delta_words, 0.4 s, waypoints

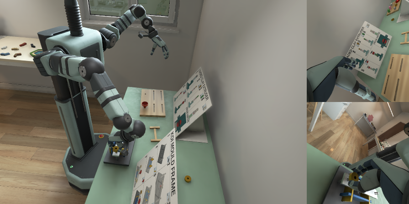R -133 691 552, -3 100 6, -90 -5 43, 24, tips 13 22 105, 18 59 107, 3 59 108, -9 34 56. L 60 462 1104, 0 100 0, -90 0 43, 81, tips 13 10 103, 18 -89 104, 3 -89 105, -11 -90 102. Base. Camera 792, 3 60 80, 100 -6 0

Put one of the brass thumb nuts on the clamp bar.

R down 7 tipaway 0 close 15t500505499i500498500m500497499r500500500 L right 0 B500500500
